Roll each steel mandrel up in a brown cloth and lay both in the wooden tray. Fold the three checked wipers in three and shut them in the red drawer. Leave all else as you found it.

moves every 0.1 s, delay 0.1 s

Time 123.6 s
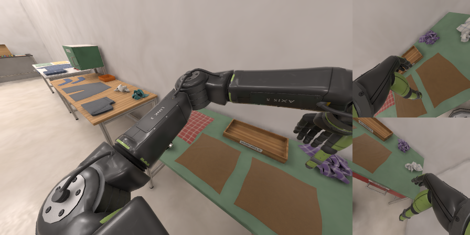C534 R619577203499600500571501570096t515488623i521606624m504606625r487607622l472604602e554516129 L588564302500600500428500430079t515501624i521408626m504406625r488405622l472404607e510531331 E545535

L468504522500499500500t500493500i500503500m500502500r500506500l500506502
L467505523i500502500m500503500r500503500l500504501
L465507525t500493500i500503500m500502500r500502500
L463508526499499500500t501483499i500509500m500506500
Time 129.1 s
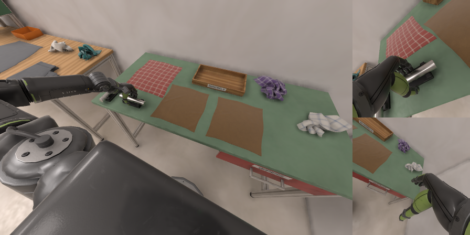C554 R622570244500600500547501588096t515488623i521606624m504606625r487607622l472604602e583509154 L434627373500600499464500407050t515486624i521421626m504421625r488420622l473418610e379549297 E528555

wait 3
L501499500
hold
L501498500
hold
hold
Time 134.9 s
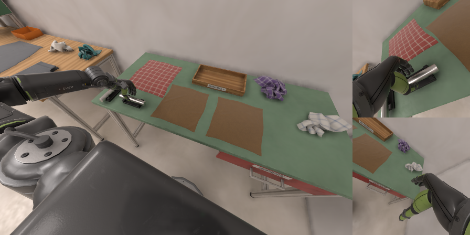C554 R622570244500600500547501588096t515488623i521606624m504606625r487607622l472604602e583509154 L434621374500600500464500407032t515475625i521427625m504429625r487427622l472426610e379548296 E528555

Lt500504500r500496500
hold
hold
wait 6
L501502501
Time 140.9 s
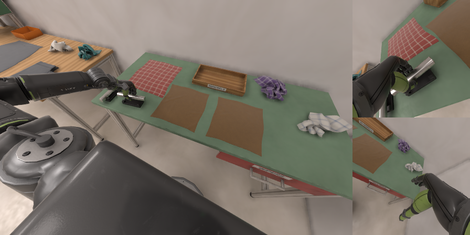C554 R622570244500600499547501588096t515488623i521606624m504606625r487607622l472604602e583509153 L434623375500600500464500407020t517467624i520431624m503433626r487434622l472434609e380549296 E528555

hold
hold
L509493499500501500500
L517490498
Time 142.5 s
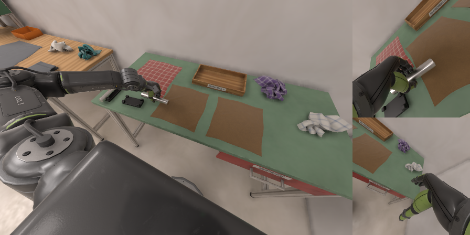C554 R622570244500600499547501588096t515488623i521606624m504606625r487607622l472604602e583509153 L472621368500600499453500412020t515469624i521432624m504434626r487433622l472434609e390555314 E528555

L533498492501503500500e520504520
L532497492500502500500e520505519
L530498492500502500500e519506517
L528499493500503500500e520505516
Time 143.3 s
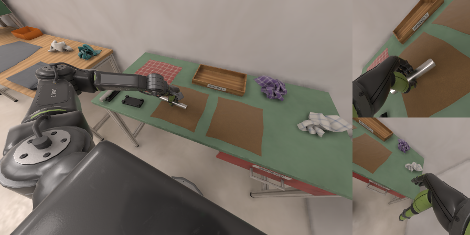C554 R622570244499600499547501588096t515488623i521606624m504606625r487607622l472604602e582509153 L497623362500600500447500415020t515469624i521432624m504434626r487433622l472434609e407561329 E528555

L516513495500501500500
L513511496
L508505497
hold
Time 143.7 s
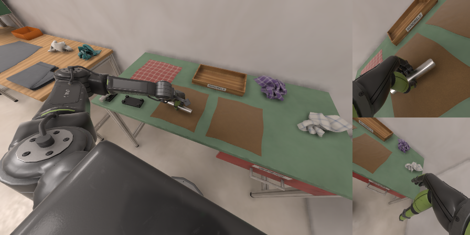C554 R622570244499600499547501588096t515488623i521606624m504606625r487607622l472604602e582509153 L503629360499600500446499416020t515469624i521432624m504434626r487433622l472434609e414565332 E528555

L499496499
hold
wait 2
L499496499
L498496499
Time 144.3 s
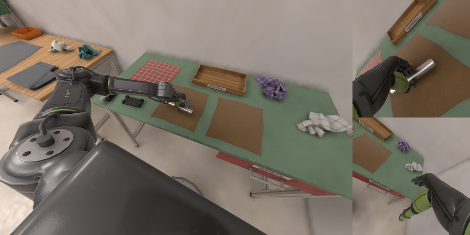C554 R622570244499600499547501588096t515488623i521606624m504606625r487607622l472604602e582509153 L504630360500600500446500416020t515469624i521432624m504434626r487433622l472434609e414566332 E528555

hold
hold
hold
L500498499
L500499499
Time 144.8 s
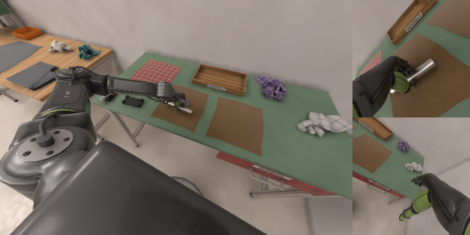C554 R622570244499600499547501588096t515488623i521606624m504606625r487607622l472604602e582509153 L503630360500600500446500416020t515469624i521432624m504434626r487433622l472434609e414566332 E528555

L500500499500499500500m501514494r501507498
L500499499
L501499499
L501499499501499500500
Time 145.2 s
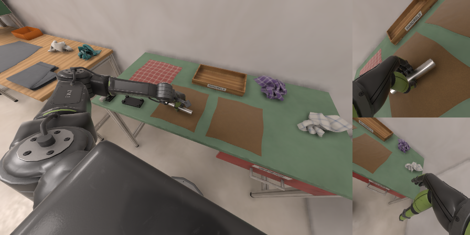C554 R622570244499600499547501588096t515488623i521606624m504606625r487607622l472604602e582509153 L503631360500600500447499415020t515469624i521432624m504434626r487433622l472434609e414566332 E528555

hold
Lt503470488i499510497m501512496r500505499l500502500
hold
hold
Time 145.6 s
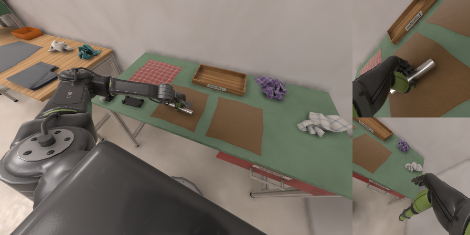C554 R622570244499600499547501588096t515488623i521606624m504606625r487607622l472604602e582509153 L504632360499600500448500415020t517468624i521432624m504434626r487434622l472435609e415567333 E528555

L499500499t500475490i500509498m500510497r501503499l500499500
Lt498491496i500503499m500502498r500497499l500494500
L499499499499500500500t497509500i500496501m500493500r500492500l500489500
Lt497515500i500493500m501490499r500494500l500488500
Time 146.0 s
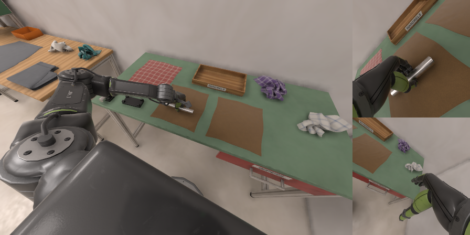C554 R622570244499600500547501588096t515488623i521606624m504606625r487607622l472604602e582509154 L504632360500600501448500415021t518468624i521430625m503433626r487433621l473431609e415567333 E528555

Lt496516501i500493501m501490500r500492500
Lt498510500i500496500m500495499
Lt500503500i500499500m500499500
hold
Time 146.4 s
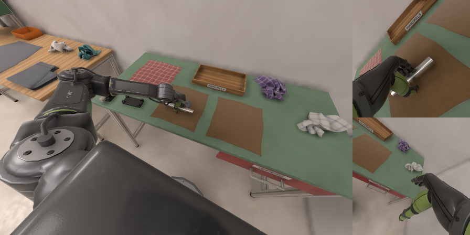C554 R622570244499600499547501588096t515488623i521606624m504606625r487607622l472604602e582509154 L504632360500600500447500415045t515483624i521423625m504423625r487424621l473422609e415567333 E528555

Lt500499500
hold
hold
hold
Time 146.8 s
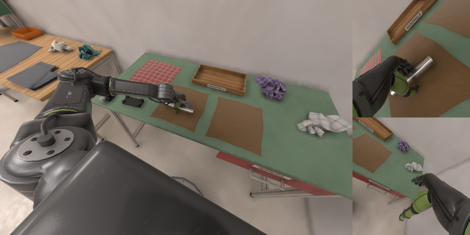C554 R622570244499600500547501588096t515488623i521606624m504606625r487607622l472604602e582509154 L504632360500600500447500415044t515483624i521423625m504423625r487423621l473421609e415567333 E528555

hold
hold
hold
hold
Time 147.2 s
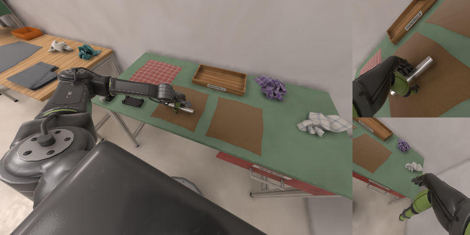C554 R622570244499600500547501588096t515488623i521606624m504606625r487607622l472604602e582509154 L504632360500600500447500415044t515483624i521423625m504423625r487423621l473421609e415567333 E528555

hold
hold
hold
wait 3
L500493500
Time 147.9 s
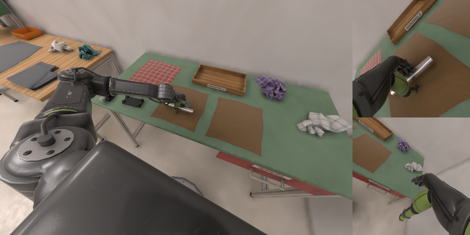C554 R622570244499600499547501588096t515488623i521606624m504606625r487607622l472604602e582509154 L504632360500600500447500415044t515483624i521423625m504423625r487423621l473421609e415567333 E528555

L500486500
L499482500
L498481500500501500500
L495482500500506499500
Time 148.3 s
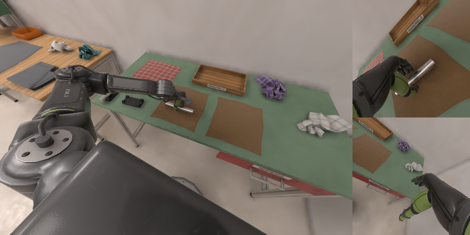C554 R622570244499600499547501588096t515488623i521606624m504606625r487607622l472604602e582509154 L503626360500600500447500415044t515483624i521423625m504423625r487423621l473421609e414565333 E528555

L492483499500511499500
L487485499500514500500
L483486498500514500500
L481490498500512500500
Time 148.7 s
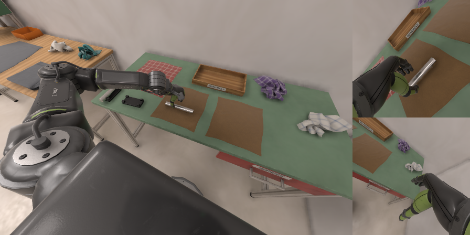C554 R622570244499600499547501588096t515488623i521606624m504606625r487607622l472604602e582509154 L499619360500600500434500425044t515483624i521423625m504423625r487423621l473421609e408560330 E528555

L483492499500510500500
L490496499
L497498500
hold
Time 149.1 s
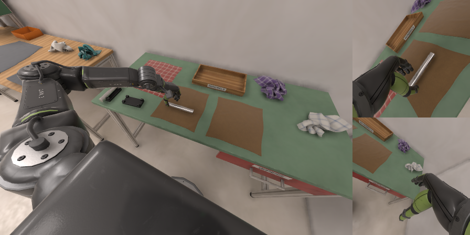C554 R622570244499600500547501588096t515488623i521606624m504606625r487607622l472604602e583509154 L494617359500600500426500433044t515483624i521423625m504423625r487423621l473421609e401557325 E528555

hold
hold
L498486498500502500500
L497472495499504500500
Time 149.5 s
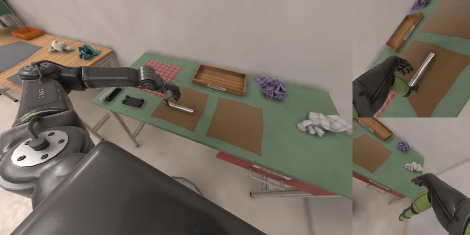C554 R622570244499600499547501588096t515488623i521606624m504606625r487607622l472604602e582509154 L494616359500600500426500433044t515483624i521423625m504423625r487423621l473421609e401557325 E528555

L497466494499504500500
L497467494500504500500
L497467495500504500500
L498469496500504500500
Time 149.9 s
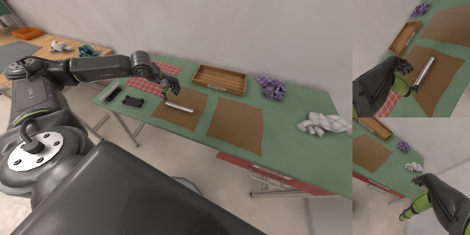C554 R622570244499600500547501588096t515488623i521606624m504606625r487607622l472604602e582509154 L493604357500600500422500437044t515483624i521423625m504423625r487423621l473421609e399554324 E528555

L499481497
hold
hold
hold
hold
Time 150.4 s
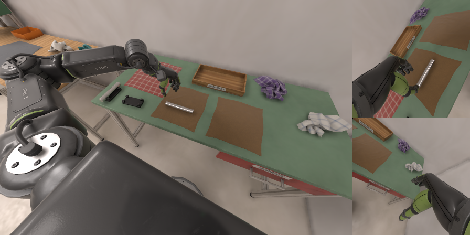C554 R622570244499600499547501588096t515488623i521606624m504606625r487607622l472604602e582509154 L492595356500600500420500440044t515483624i521423625m504423625r487423621l473421609e398552323 E528555

B500501500
B502507502
B506519505
B510532508
B513544510
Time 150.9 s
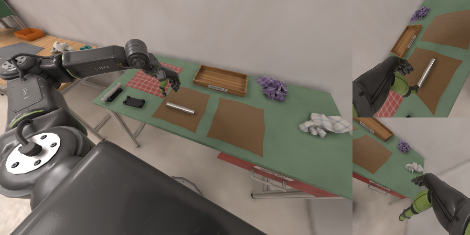C554 R622570244499600500547501588096t515488623i521606624m504606625r487607622l472604602e580509156 L492595356499600500420500440044t515483624i521423625m504423625r487423621l473421609e395552325 E528555

B515552512
B516555514
B515554514
B514551512
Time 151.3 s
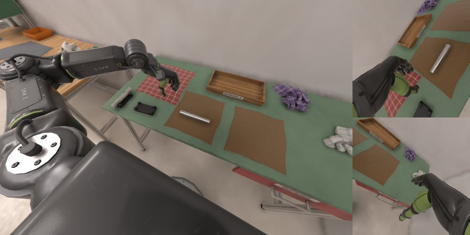C554 R622570244500600499547501588096t515488623i521606624m504606625r487607622l472604602e582509153 L491596356500600500420500440044t515483624i521423625m504423625r487423621l473421609e398552322 E528555

B512543510
B510532508
B506520505
hold
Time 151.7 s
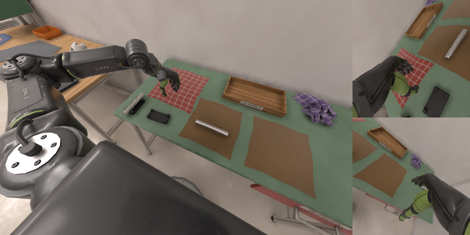C554 R623570244500600499547501588096t515488623i521606624m504606625r487607622l472604602e584509152 L493596356500600500420500440044t515483624i521423625m504423625r487423621l473421609e400552322 E528555

hold
hold
hold
hold
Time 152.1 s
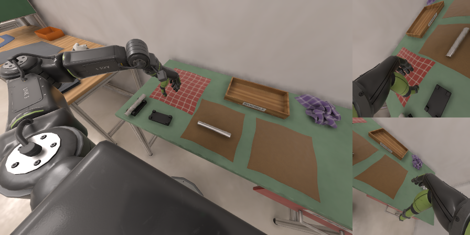C554 R623570244499600500547501588096t515488623i521606624m504606625r487607622l472604602e582510154 L492595356500600500420500440044t515483624i521423625m504423625r487423621l473421609e398552323 E528555

hold
hold
hold
hold
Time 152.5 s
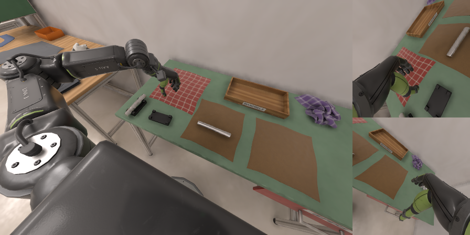C554 R622570244500600499547501588096t515488623i521606624m504606625r487607622l472604602e583509153 L492596356500600500420500440044t515483624i521423625m504423625r487423621l473421609e398552323 E528555

hold
E496500
E477502
E447506
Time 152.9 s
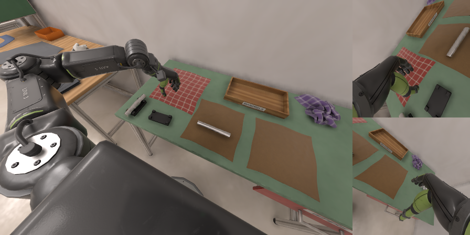C554 R622570244499600500547501588096t515488623i521606624m504606625r487607622l472604602e583509154 L492595356500600500420500440044t515483624i521423625m504423625r487423621l473421609e398552323 E528555

E419509
E406510
E415509
E442506
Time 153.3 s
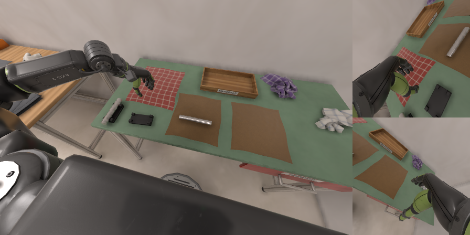C556 R617570273500600499525501597096t515488623i521606624m504606625r487607622l472604602e599509176 L464595352500600500436500423044t515483624i521423625m504423625r487423621l473421609e380551298 E515556

hold
hold
hold
hold
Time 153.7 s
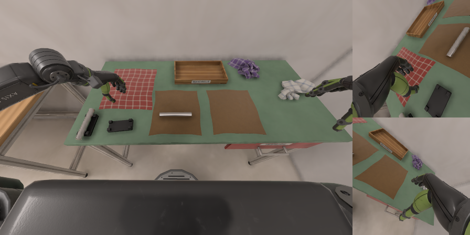C557 R603569302500600499500501600096t515488623i521606624m504606625r487607622l472604602e610509203 L436595340500600500457500410044t515483624i521423625m504423625r487423621l473421609e368551267 E500558

hold
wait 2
L501500500500500499500
L504501499499500498500
L508503497497500495500
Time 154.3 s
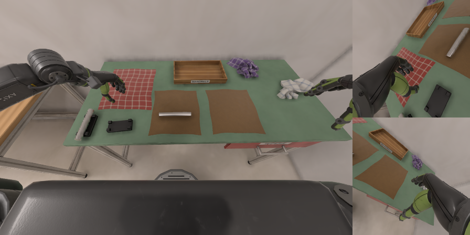C557 R603569302500600499500501600096t515488623i521606624m504606625r487607622l472604602e610509204 L436595340500600500457500410044t515483624i521423625m504423625r487423621l473421609e368551266 E500558

L512505496495500492500
L517506495494499489500
L521506494492499486500
L524506493490498483500
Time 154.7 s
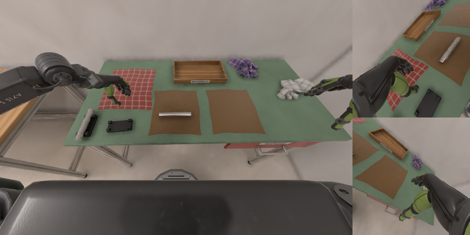C557 R603569302500600499500501600096t515488623i521606624m504606625r487607622l472604602e610509204 L443597337514599492458499409044t515483624i521423625m504423625r487423621l473421609e368552267 E500558

L527505493489497480500
L530503494487495477500
L532499495485493475500
L531496497484490474500
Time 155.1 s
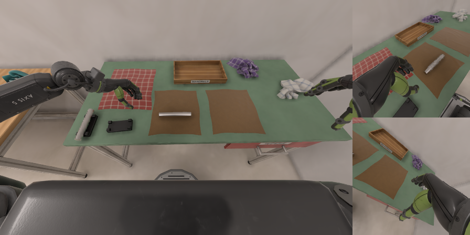C557 R603569302500600499500501600096t515488623i521606624m504606625r487607622l472604602e610509204 L456599334545586476462494408044t515483624i521423625m504423625r487423621l473421609e369555270 E500558

L530493500482488472500e503506506
L528489504480486470500
L525484509477483469500
L521480514474480468500e504511505
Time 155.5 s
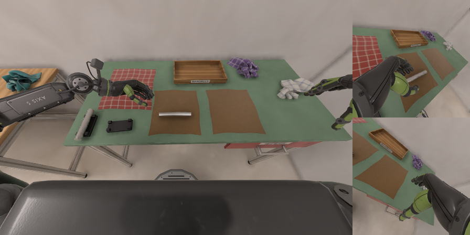C557 R603569302500600499500501600096t515488623i521606624m504606625r487607622l472604602e610509204 L471593334580550468475480405044t515483624i521423625m504423625r487423621l473421609e371558272 E500558

L515478519472478467500e504508505
L510476523470477466500e503507504
L504476526467477466500e504508505
L499477528464477465500e504507505
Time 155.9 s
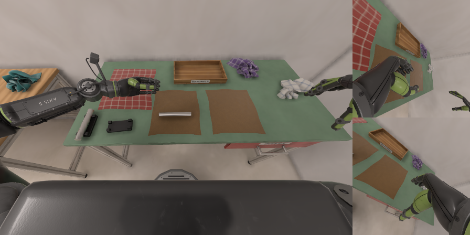C557 R603569302500600499500501600096t515488623i521606624m504606625r487607622l472604602e610509204 L477581344599493489487448416044t515483624i521423625m504423625r487423621l473421609e373563275 E500558

L494480529461478464500
L491485528459479464500
L488491526458479464500
L487499522456480464500
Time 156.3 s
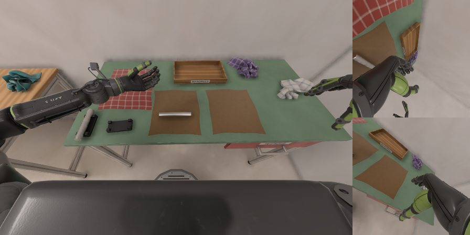C557 R603569302500600499500501600096t515488623i521606624m504606625r487607622l472604602e610509204 L475573357583454531475419446044t515483624i521423625m504423625r487423621l473421609e374565277 E500558

L487509518455481465500
L489517512455481467500
L491524505455481469500e504505504
L494530498455482470500e503506503
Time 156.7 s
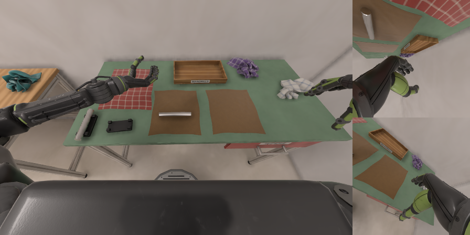C557 R603569302500600499500501600096t515488623i521606624m504606625r487607622l472604602e610509204 L467578368536465587436423496044t515483624i521423625m504423625r487423621l473421609e376566279 E500558

L498534490456483472500
L501534482456483476500
L503533475457483479500
L506531470458484481500
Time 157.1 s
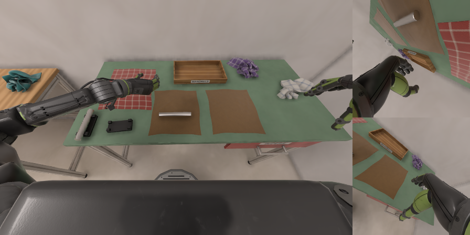C557 R603569302500600499500501600096t515488623i521606624m504606625r487607622l472604602e610509204 L465595363508522597410459516044t515483624i521423625m504423625r487423621l473421609e377568281 E500558

L508528466460485483500
L508523462462487486500
L509519460464488489500
L509514460467489492500
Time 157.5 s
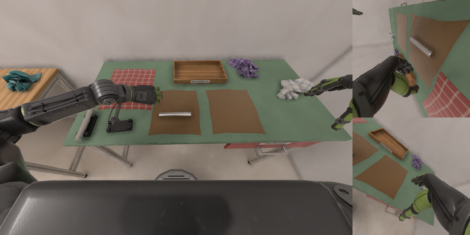C557 R603569302500600499500501600096t515488623i521606624m504606625r487607622l472604602e610509204 L468609346500572569401490511044t515483624i521423625m504423625r487423621l473421609e378569282 E500558

L508510461469491494500
L506507463472492496500
L505504467475493497500
L504501470479494498500
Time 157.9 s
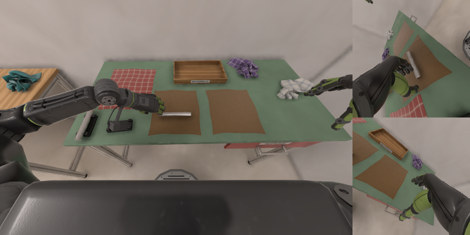C557 R603569302500600499500501600096t515488623i521606624m504606625r487607622l472604602e610509204 L471614330500594535400500500044t515483624i521423625m504423625r487423621l473421609e379569283 E500558

L504499474482495499500
L503499479485497499500
L502499484489498499500
L500499489492498500500
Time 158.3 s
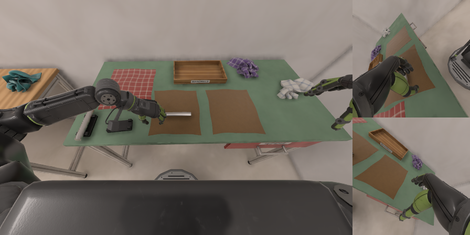C557 R603569302500600499500501600096t515488623i521606624m504606625r487607622l472604602e610509204 L473615317500600505400501493044t515483624i521423625m504423625r487423621l473421609e380569284 E500558

L500499494
L500499498
hold
hold
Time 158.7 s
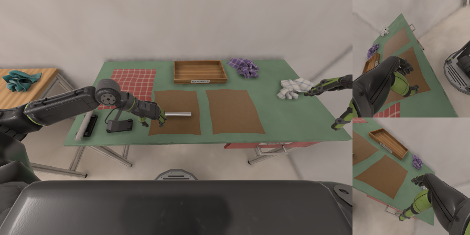C557 R603569302500600499500501600096t515488623i521606624m504606625r487607622l472604602e610509204 L474614314500600500400500491044t515483624i521423625m504423625r487423621l473421609e380570284 E500558

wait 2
R498501501500499500500
R497505502500497501500
R495509503499496502500e511511506
R492512505499494502500e515516509
R490516507499492503500e517518513
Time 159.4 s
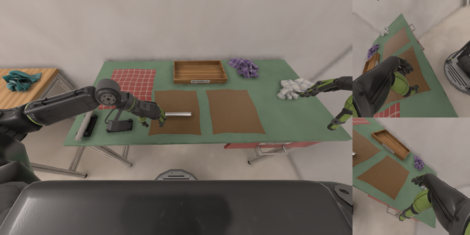C557 R602572303498600499496501600096t515488623i521606624m504606625r487607622l472604602e613511205 L474614314500600501400500491044t515483624i521423625m504423625r487423621l473421609e380570284 E500558

R487519508498491503500e519521516 L499500500499500500500
R484521510498489503500e520525520
R480524511498487503500e521528522
R475525512499485504500e520531527
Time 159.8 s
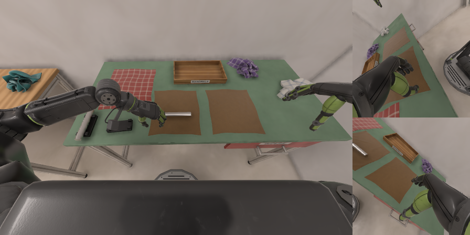C557 R597579306495600496485503599096t515488623i521606624m504606625r487607622l472604602e621520212 L473615314500600500400500491044t515483624i521423625m504423625r487423621l473421609e380570284 E500558

R471526512499484504500e519534530
R467527512499483503500e516535536
R462526512499481502500e514535538 L499499499
R458526511500480502500e510535541
